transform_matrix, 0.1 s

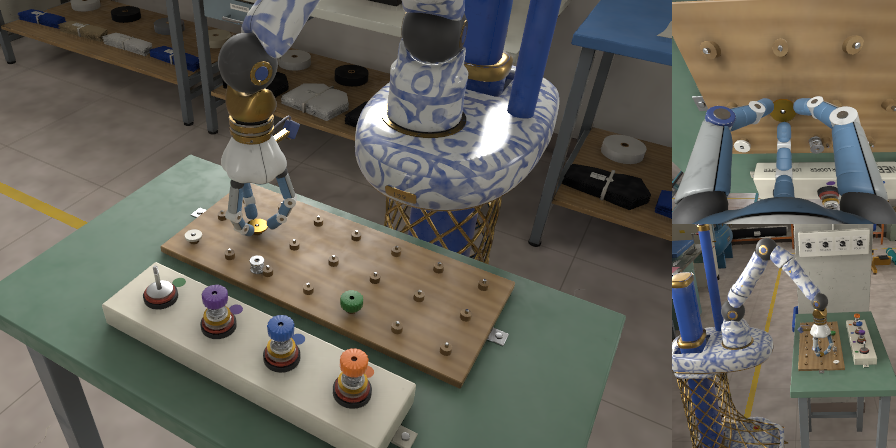R 468 -93 918, 0 -1 -100, 53 85 -1, 27, tips 0 -22 146, 19 11 146, -18 11 146. Base. Camera 1065 374 1498, -69 -38 -62, -50 87 2
matrix: -0.845 0.535 -0.001 0.468 0.535 0.845 -0.010 -0.093 -0.005 -0.009 -1.000 0.918; gripper: 0.027; thumb: 0.000 -0.022 0.146; index: 0.019 0.011 0.146; middle: -0.018 0.011 0.146
base: 0.000 0.000 0.000

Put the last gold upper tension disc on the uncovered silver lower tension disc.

gripper: 0.020; thumb: 0.000 -0.018 0.146; index: 0.016 0.009 0.146; middle: -0.015 0.009 0.146
